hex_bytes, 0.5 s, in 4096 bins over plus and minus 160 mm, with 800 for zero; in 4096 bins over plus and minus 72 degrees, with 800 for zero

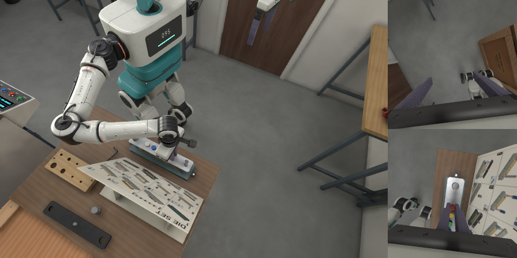R -63 793 297, 0 100 1, -46 1 -89, 14. L 314 565 805, 0 100 0, -64 0 -76, 128. Base. Camera 910, 3 88 48, 100 -4 0

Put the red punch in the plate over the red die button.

8008028A7800800800FFF800800800800800800000800800800
